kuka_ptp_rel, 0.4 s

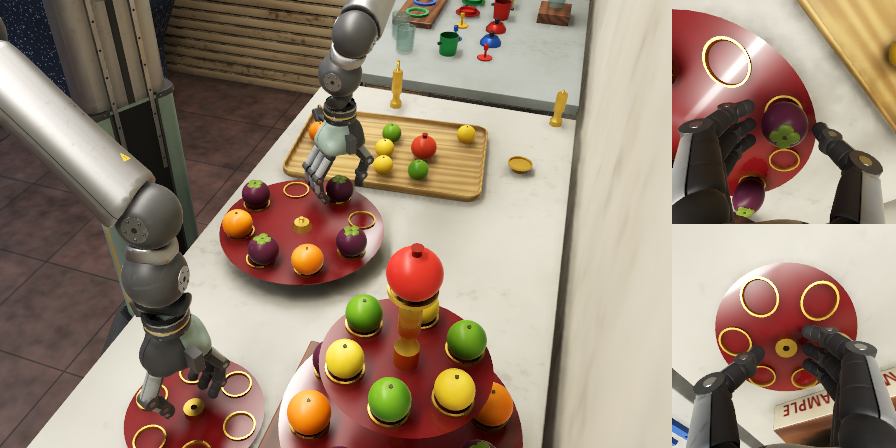R joints 79 30 -123 57 -51 11 31, 604 -332 845, 0 0 -100, -5 100 0, 43, tips 0 -32 145, 23 29 146, 0 29 146, -23 29 146. L joints 74 33 -109 102 -65 -19 48, 436 151 881, 0 0 -100, 34 94 0, 66, tips 0 43 145, 23 -41 146, 0 -41 147, -23 -41 146. Torso joints 888. Base. Camera 1129 -557 1585, -55 55 -63, 71 70 0

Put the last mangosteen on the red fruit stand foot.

R: GRIP(43.2)
L: PTP_REL {A1 -0.95, A2 0.19, A3 -0.12, A4 -0.99, A5 1.44, A6 -0.01, A7 -1.50}
L: GRIP(64.0)
L: SET_thumb({thumb_x 0.0, thumb_y -2.4, thumb_z 0.0})
L: SET_index({index_x 0.0, index_y 2.4, index_z 0.0})
L: SET_middle({middle_x 0.0, middle_y 2.2, middle_z 0.0})
L: SET_ring({ring_x 0.0, ring_y 2.4, ring_z 0.0})
